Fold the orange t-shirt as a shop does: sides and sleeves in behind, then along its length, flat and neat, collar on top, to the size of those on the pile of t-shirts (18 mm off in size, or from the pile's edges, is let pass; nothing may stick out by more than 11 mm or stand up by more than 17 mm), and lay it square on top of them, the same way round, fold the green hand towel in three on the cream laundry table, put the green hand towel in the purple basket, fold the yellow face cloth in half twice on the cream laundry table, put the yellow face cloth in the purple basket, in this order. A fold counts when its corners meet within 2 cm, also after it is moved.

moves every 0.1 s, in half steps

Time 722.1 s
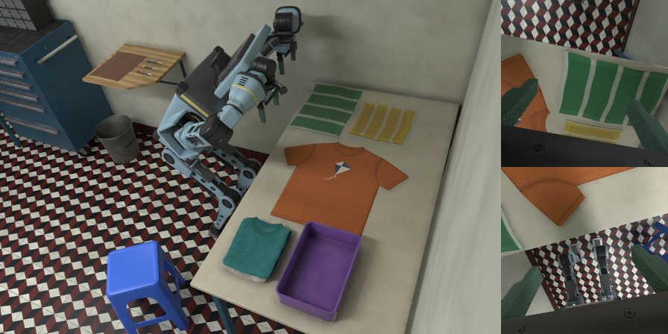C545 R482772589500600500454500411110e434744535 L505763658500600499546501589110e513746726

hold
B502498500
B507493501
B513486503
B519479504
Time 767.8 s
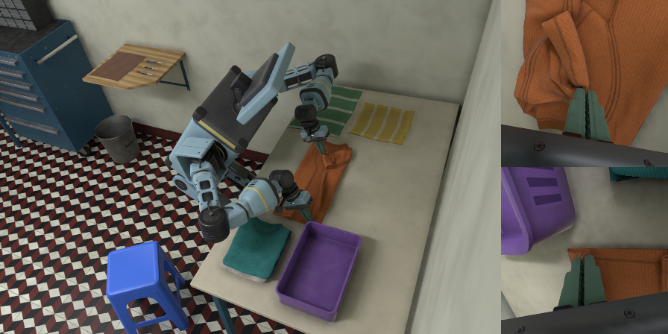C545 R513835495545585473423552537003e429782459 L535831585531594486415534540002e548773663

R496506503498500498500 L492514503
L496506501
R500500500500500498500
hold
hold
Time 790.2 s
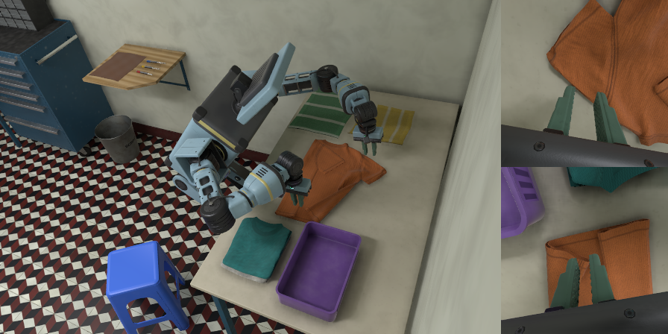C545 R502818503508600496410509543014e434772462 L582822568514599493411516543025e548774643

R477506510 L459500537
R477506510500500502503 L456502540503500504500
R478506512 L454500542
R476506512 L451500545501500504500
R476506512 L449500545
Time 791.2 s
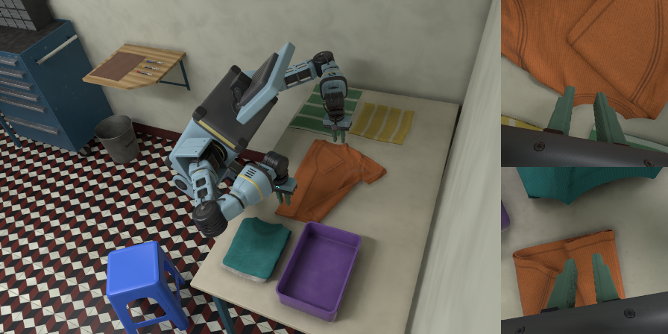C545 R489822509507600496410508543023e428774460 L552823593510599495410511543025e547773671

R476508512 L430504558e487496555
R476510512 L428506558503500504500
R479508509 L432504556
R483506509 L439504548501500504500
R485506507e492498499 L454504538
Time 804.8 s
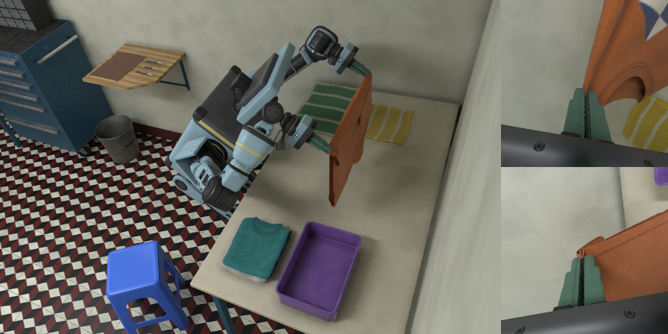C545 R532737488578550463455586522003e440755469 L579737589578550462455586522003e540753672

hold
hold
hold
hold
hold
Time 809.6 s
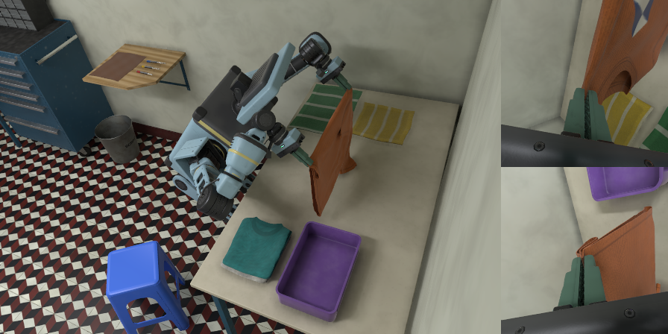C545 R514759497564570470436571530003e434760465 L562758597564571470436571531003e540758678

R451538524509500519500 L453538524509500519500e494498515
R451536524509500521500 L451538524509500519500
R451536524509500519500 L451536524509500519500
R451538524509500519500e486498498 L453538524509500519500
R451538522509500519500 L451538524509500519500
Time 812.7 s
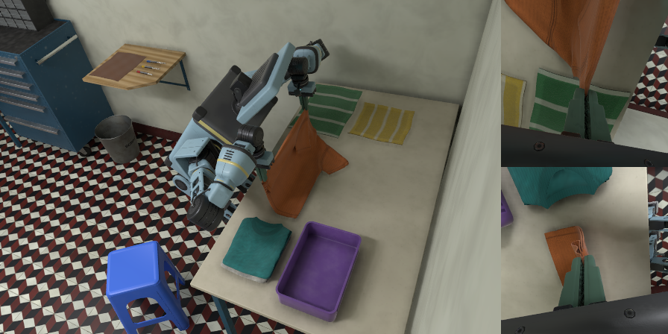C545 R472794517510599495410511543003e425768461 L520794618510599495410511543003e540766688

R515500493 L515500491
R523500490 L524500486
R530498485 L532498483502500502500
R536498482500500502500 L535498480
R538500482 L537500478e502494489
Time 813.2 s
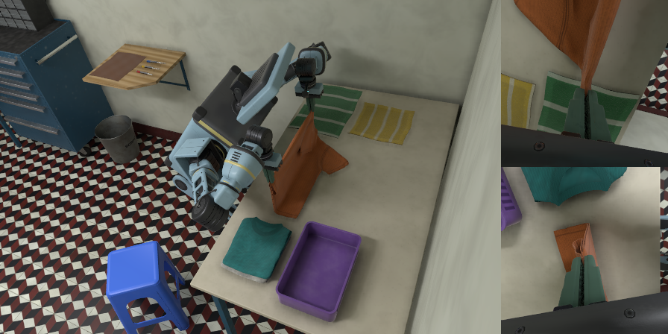C545 R480794514508600496410509543003e429769461 L528794613508600496410509543003e541768685

R538502482502500502500e511496504 L537504480500500502500e497486494
R536506482503500504500e505488503 L537506480501500504500e501494492
R534512482503500506500e509496503 L536512482503500506500
R534520482503500506500e512508500 L536522482503500506500
R534528482503500506500 L534528482503500506500
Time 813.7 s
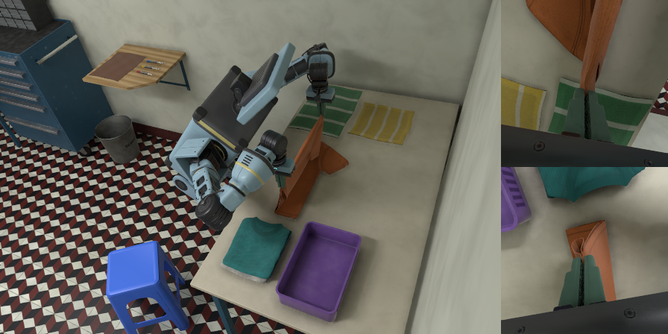C545 R490797509504600498410504543003e432769462 L538797608504600498410504543003e543768682

R532530485503500506500 L532530483503500506500e506508489
R532530485503500506500 L532530483503500506500e503498491
R530528485503500506500e515504504 L532528483503500506500e504500487
R530528485503500506500e511496504 L532528483503500506500e508510485
R528528485503500506500e513498504 L530528483503500508500e508512485
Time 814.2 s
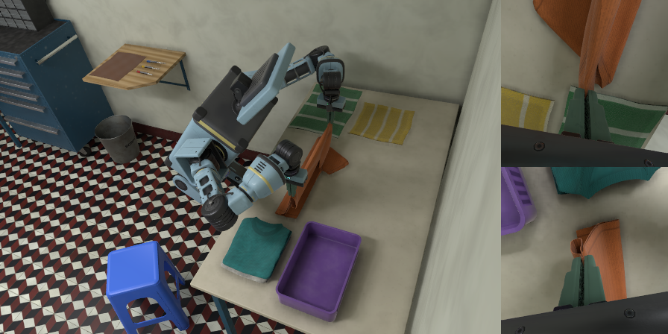C545 R498805505498600501410497543003e436771463 L547806604498600501410497543003e544769678

R528528485503500508500 L530528483503500508500
R528530485503500508500 L530530483503500506500
R528530485503500506500 L530532485503500506500
R528530485503500506500 L528530485503500508500
R528530485503500506500 L528530483503500508500
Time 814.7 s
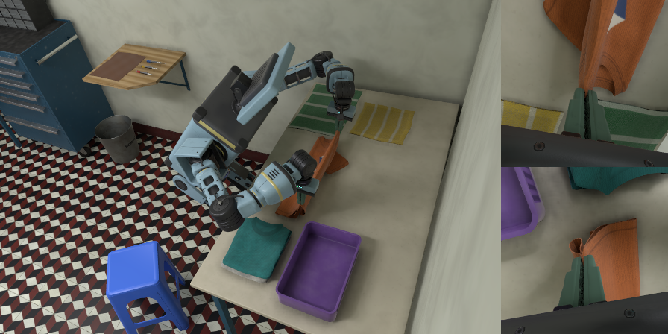C545 R506814501491600504410490543003e442774464 L555814600491599505410490543003e547773672

R528532485503500508500 L530530483503500506500
R528532487503500508500 L530532485503500506500
R528530487503500506500 L528532485503500508500
R528528485503500506500 L528530485503500508500
R528530485503500508500 L530528483503500506500
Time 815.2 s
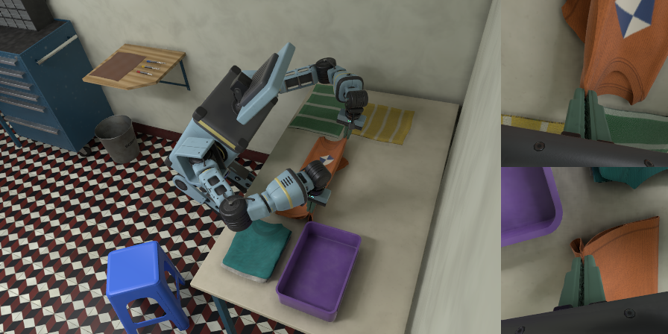C545 R514822497484599507411483542003e449778466 L563822596484598508411483542003e549778665

R528530485503500508500 L530530483503500506500
R528530485503500508500 L528532485503500508500
R528532485503500508500 L528530485503500508500
R526530486503500506500 L528530485503500508500
R524528488503500506500 L526528486503500506500
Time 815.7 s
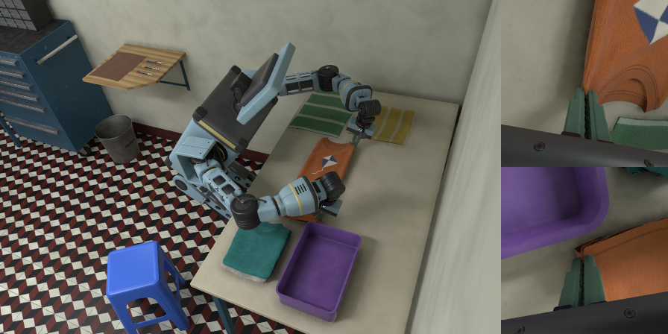C545 R521831493478597510413475542003e457782470 L571831592478597511413475542003e550782655

R520526489503500504500 L522526488503500504500
R517520491503500504500 L517522491501500504500
R511514494 L511514494
R506508497 L506508497
hold
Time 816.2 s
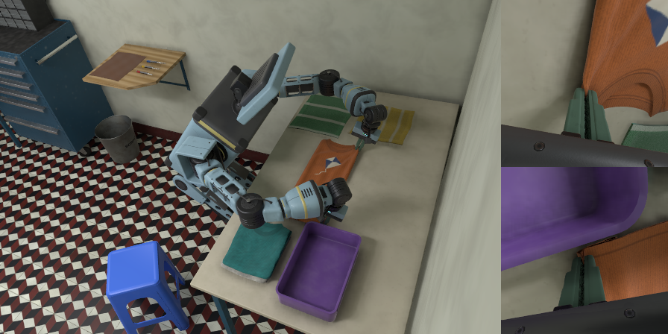C545 R524835491476596512413473541003e461784473 L574835590475596511413473541003e550785650

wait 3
R500498500500500502500
hold
R500500500
hold
hold
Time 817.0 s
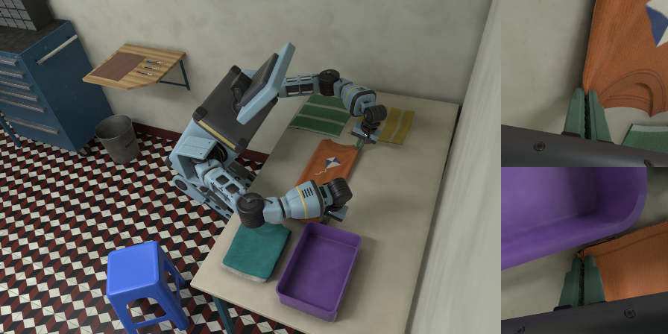C545 R524835491475596512413472541003e461784473 L574835590476596511413473541003e550785650

hold
R502504500 L502504498
R506508499 L504508497
R506508497 L506508497
R504506497500500500510 L506504497500500500510
R504502497 L504502497500500500509
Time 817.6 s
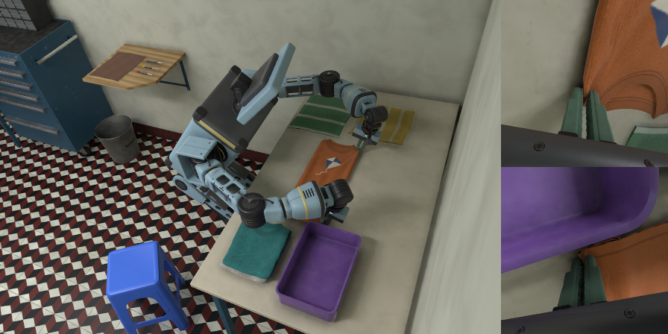C545 R525836491475596512413472541010e462785474 L575836589475596511413473541013e550785649

R504500497500500500514 L504500497500500500511
R506498497 L506500497
R506496497500500500504 L506496497500500500512
R506490497 L506490497
R508482497500500498500 L507480495
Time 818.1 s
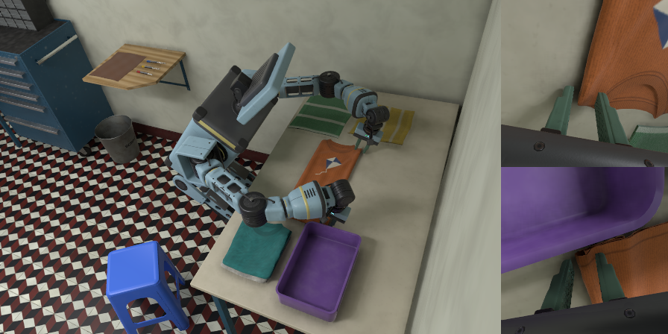C545 R527835490475596512413472541028e463785475 L577835589475596511413473541028e550785647

R510466496497500492500e494476499 L507466495497500494500
R508452497492500487506e483468493 L507452495494500487506
R506440497489500480500e473466486 L508440499491500479500
R506434497488500476506e471466484 L506436499490500475506
R504438497488500476500e469468485 L504438499488500476500e496460537
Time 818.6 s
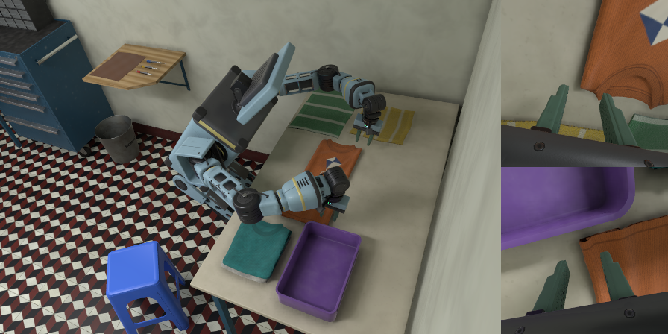C545 R529822489489599505410488543040e459777472 L579822587489599505410488543040e549778652

R500446500490500477500 L502446500488500478500
R500466500493500485500 L500466500491500485500
hold
hold
hold
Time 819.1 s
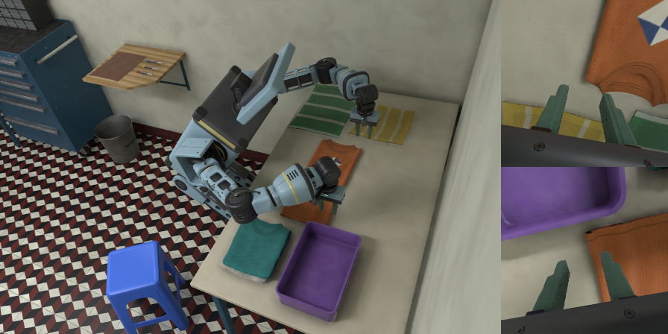C545 R529814489501600500410501543040e455773470 L579814587500600499410501543040e548773657

R498498500 L498498500
R498492500e502498500 L498492500e502498498
R500480500e504496501 L500480500e499494496
R500468500e505490503 L500468500e499488494
R500466500e505486503 L500464500e499484494
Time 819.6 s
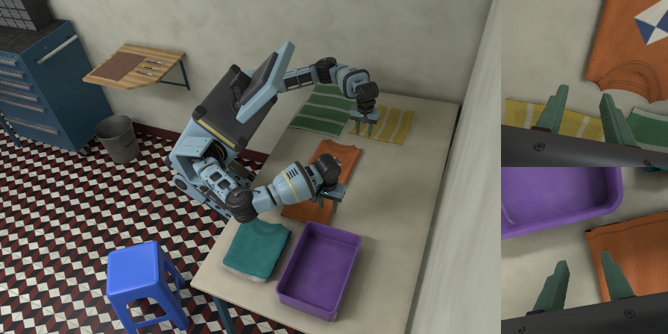C545 R529810489500600500410500543040e455772471 L579810587500600500410500543040e548772656

R500470500e503484504 L500470500e497482496
R500476500e500484502 L500478500e498482498
R500474500e501482504 L500476500e498480498
R500472500e501478504 L500470500500500498500e497476496
R500470500e501476504 L500468500e497474496
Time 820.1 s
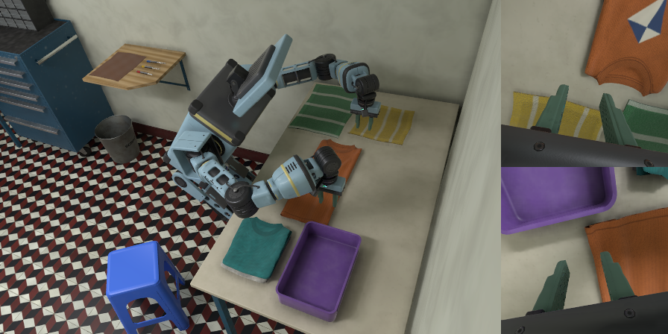C545 R529803489500600500410500543040e455767472 L579803587500600499410501543040e547766655

R500468500e499472504 L500468500e497472496
R500460500e499466504 L500462500e495466495
R500456500e501464506 L500458500e495462495
R500458500e501464506 L500456500e495462495
R500456500500500498500e499462506 L500456500e495460495
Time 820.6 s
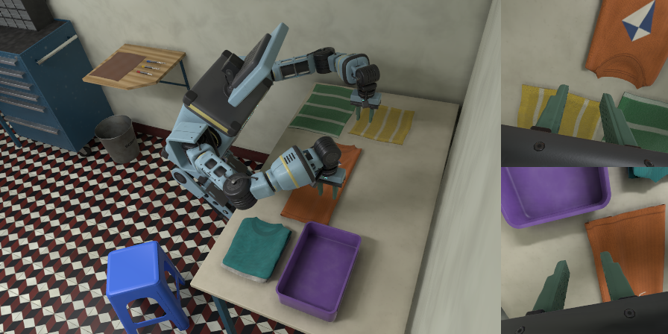C545 R529791489500600500410500543040e456758474 L579791587501600500410501543040e546757654

R502458500e499464506 L500460498e495464497
R500462500e501464506 L500462500e495464495
R500462500e501464506 L502462500e495462497
R500464500e501466506 L500462500e495462497
R500466500e501468506 L500466500e493468495
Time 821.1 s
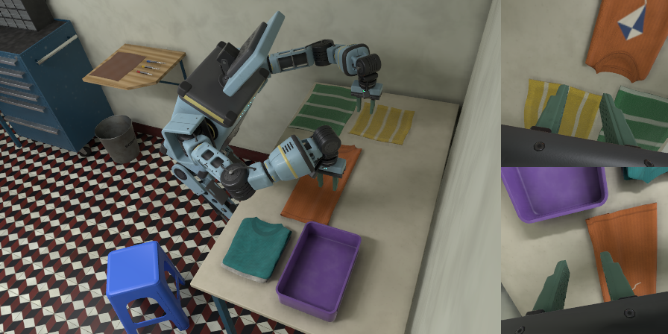C545 R529780489501600500410501543040e455748475 L579780587501600499410501543040e544746653

R500462500e501464508 L500462500e493466495
R500460500e499460508 L500462500e493460495
R500470500500500502500e499462508 L500470500e491462497
R500484500e499474508 L500482500500500502500e493474497
Re501492504 L500496500e498492498
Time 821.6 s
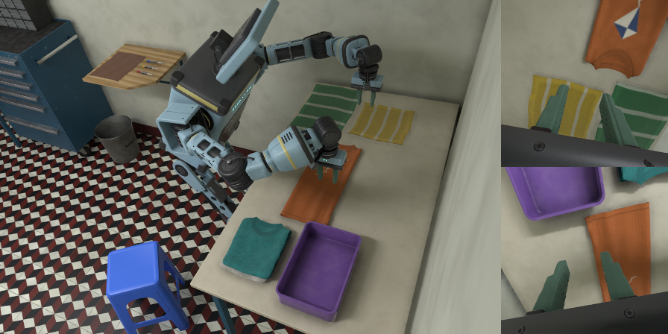C545 R529771489500600500410500543040e455739477 L579771587500600500410501543040e542737652

R502504500 L502504500
hold
R500492500
L498496500
hold
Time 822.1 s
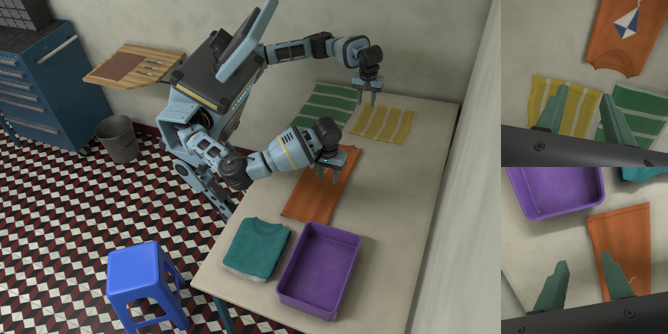C545 R529772489500600500410500543040e455739477 L579772587500600500410500543040e542737652

B500501496
B499504487
B498508476
B498511465
B498514455
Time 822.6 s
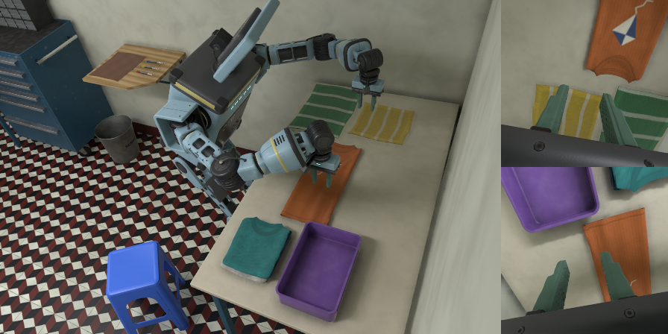C545 R522772485500600500413500549040e447739478 L578772580500600500413500549040e546737646

B498517446
B498519439
B497521432
B497523427
B497524424
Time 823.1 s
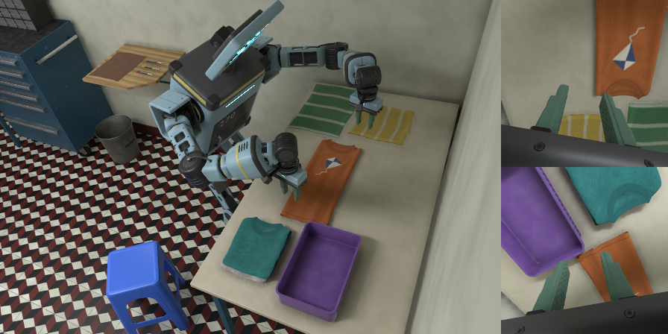C545 R493772474500600500427501568040e420739485 L571772553500600500427500568040e555737625

B497525422
B497525422
B497524423
B497523426
B498522430
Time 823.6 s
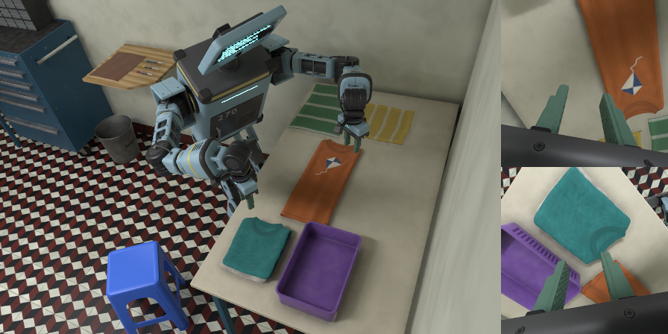C545 R457772470500600500450501587040e389739503 L553772523500600500450500587040e560737597

B498520436
B498518443
B498515451
B498512461
B498509471
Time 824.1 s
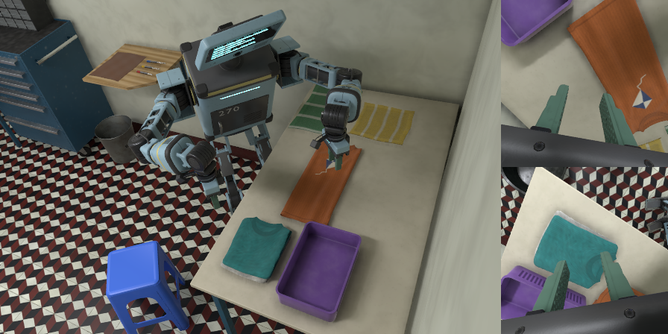C545 R431772474500600500469501595040e372739519 L537772506500600500469500595040e558737577

B499506482
B499502492
hold
hold
hold
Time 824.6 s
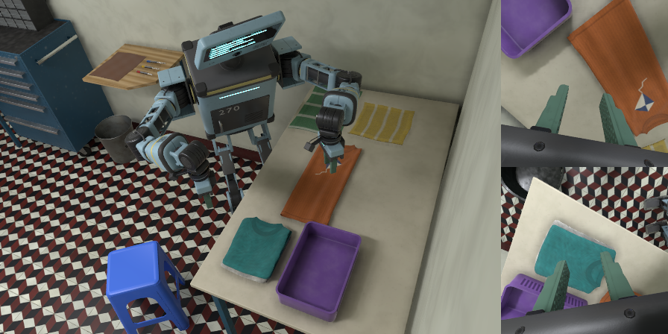C545 R427772475500600500472500596040e369739523 L533772504500600500472500596040e557737574

hold
R507504507500494500500 L503504504500494500500
R514508514500488500500e498494500 L503508506500488500500e507496507
R522512521500482500500e498490502 L504512510500484500500e514490512
R529514528500478500500e502496500 L506514511500478500500
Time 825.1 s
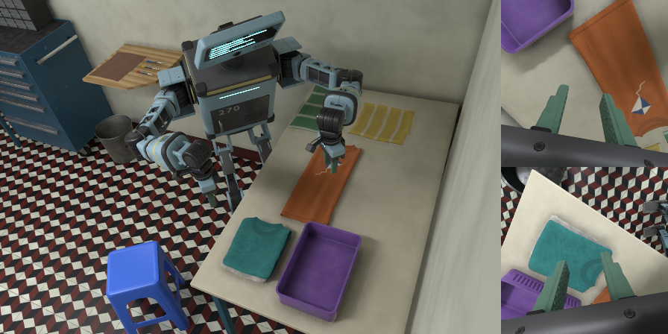C545 R430773478500600500464500593040e369738523 L534773505500600500465500594040e559736575

R534520533500474500500 L507520515500472500500
R538522534500470500500 L509522515500470500500
R538522536500470500500 L509522517500470500500
R539520538500470500500 L509522517500470500500
R539522538500470500500 L507520517500470500500
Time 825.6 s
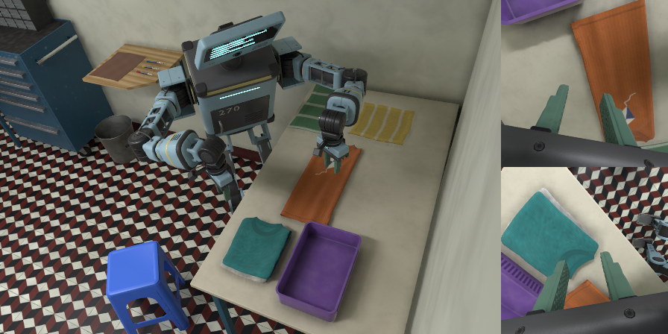C545 R439779488500600499441501580040e371741522 L536779509500600499441501580040e564739579

R538522536500470500500 L507520517502470500500
R538522536500468500500 L509522515502470500500
R538522536502468500500 L509522515500470500500
R538522536502470500500 L509522517500468500500
R540520536500470500500 L509522517500468500500
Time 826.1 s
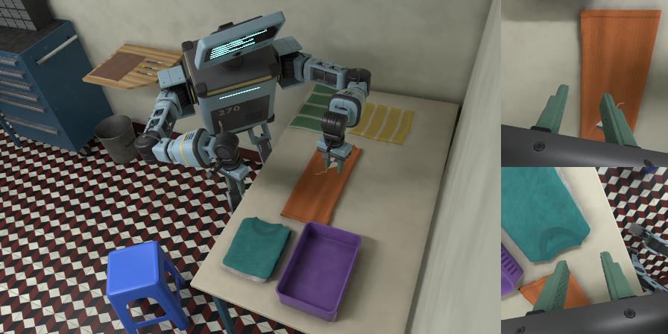C545 R450785498500600500420500560040e377744521 L538785514500600500420500560040e568743583

R538522536500470500500 L507522517500470500500
R538522536500470500500 L507522515500470500500
R538522536500470500500 L509520515500470500500
R538522536500470500500 L509522517500470500500
R538522536500470500500 L509522517500470500500
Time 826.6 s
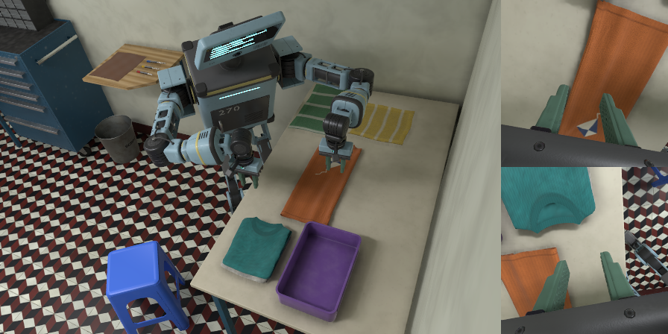C545 R461791508500600500406500534040e384747521 L540791518500600500406500534040e572746587

R538522536500470500500 L507522517500470500500
R538522536500470500500 L509522517500470500500
R538522536500470500500 L507522515502470500500e510504514
R540520536500468500500 L507520515500468500500e510502514
R538520536500468500500 L509520515500468500500
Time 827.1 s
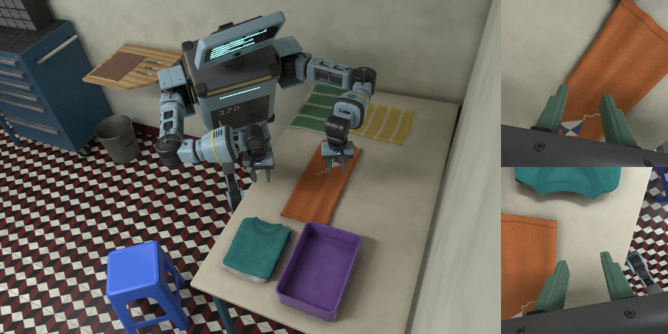C545 R471797519500600500400500505040e394750521 L542797523500600500400500505040e575748592

R538522536500470500500 L509522517500470500500
R538524536500470500500 L509522517500470500500
R538522536500470500500 L509522517500470500500
R538520536500470500500 L507522517500470500500
R538522536500470500500 L507522515500470500500
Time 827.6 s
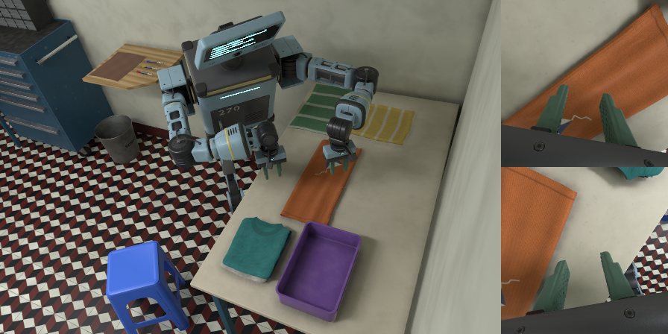C545 R482803529500600500403500476040e404753523 L544803527500600500403500476040e578751596

R538522536500470500500 L509522515500470500500
R538522536500470500500 L509522517502470500500
R538520536500470500500 L507520517500470502500
R538522536500470500500 L507520515500470500500
R539522538500470500500 L509522517500468500500
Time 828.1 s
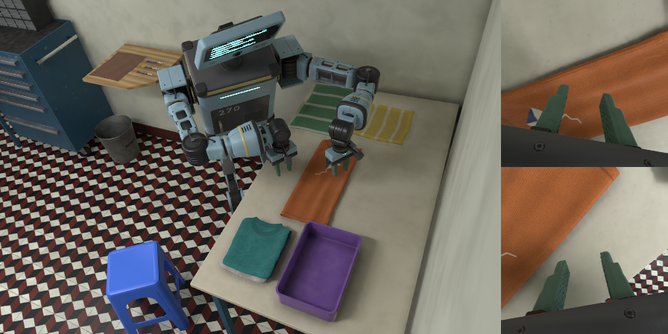C545 R492809539500600500414500449040e415755526 L546809532500600500414500449040e580753600

R540522536500470500500 L507522517500470500500
R540522536500468500500 L509522515500470500500
R538522536500468500500 L509522515500470500500
R538522536500470500500 L507522517500470500500
R539522538502470500500 L509520517500470500500
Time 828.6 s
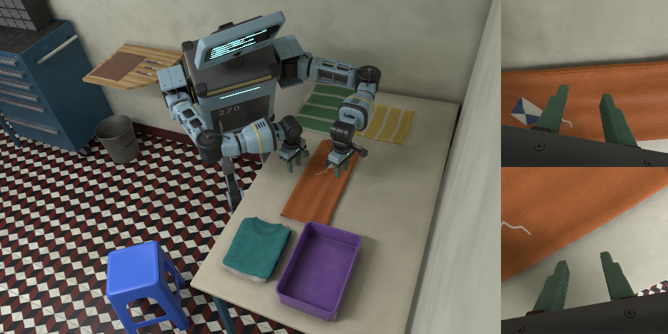C545 R503815550500600500432499426040e427758532 L548815536500600500432500427040e582756605

R538522536502470500500 L509520515500470500500
R536520533500472500500 L506520513500472500500
R531516529500476498500 L506518513502474500500
R524512522500482498500e521514519 L506514511502480500500
R517510517500486500500 L503510508500486500500
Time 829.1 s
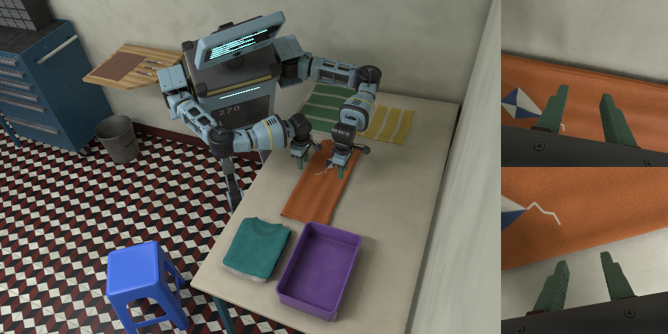C545 R512820558500600500452500412040e436761539 L550820540500600500452500412040e583758608

hold
hold
R500500498
hold
hold
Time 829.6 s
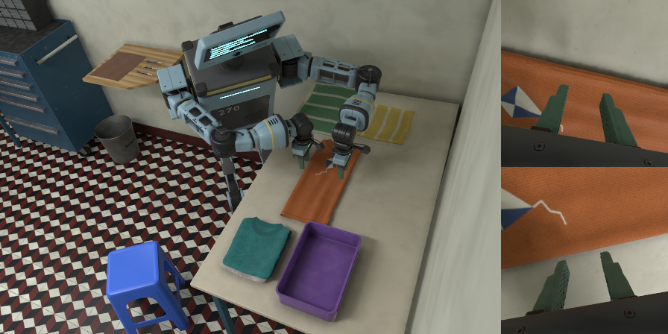C545 R513821559500600500455500411040e437762540 L550821540500600500455500411040e584758609

R500506500 L500506500
R500512500 L500512500
R500518500 L500520498
R498524500 L500524498
R498528500 L502528498
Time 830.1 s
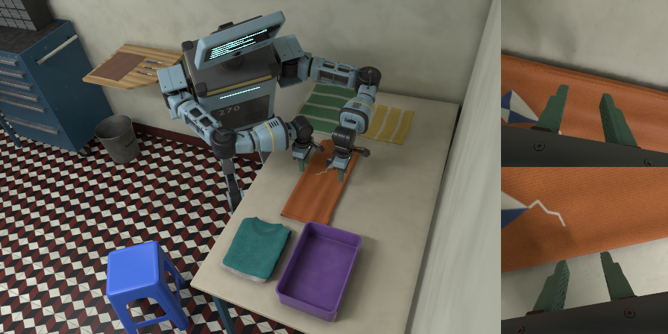C545 R512825559500600500455500411040e437763541 L550825540500600500455500411040e583760609

R500530500 L502530498
R500530500 L500532498
R500532500 L500532498
R500532500 L500530500
R500532500 L500530500
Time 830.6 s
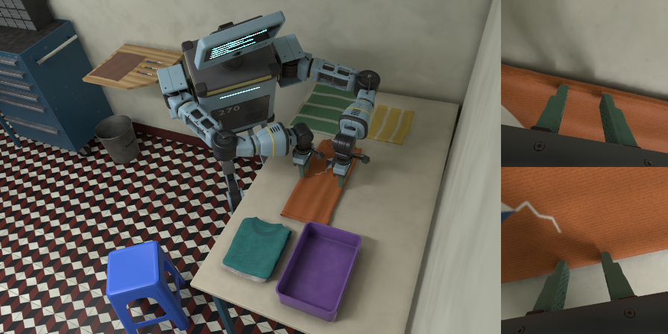C545 R513834559500600500455500411040e437768542 L551834540500600500455500411040e582763608

R500528500 L500526500
R500524502 L500522500
R500520500 L500518500
R500516500 L500512500
L500506500
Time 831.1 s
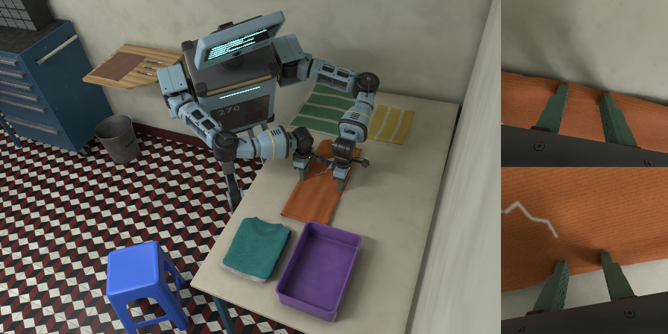C545 R513838560500600500455500411040e438770543 L551838540500600500455500411040e582766607

L500506500
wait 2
R500508500500500500494 L500504500500500500494
hold
L500506500
hold
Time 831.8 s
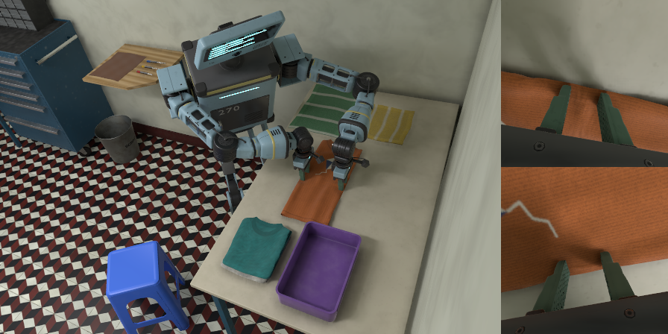C545 R513838560501600500455500411039e438770543 L551838540500600500455500411034e581766607

hold
hold
R498508498500500502493 L500506500500500502494
hold
hold
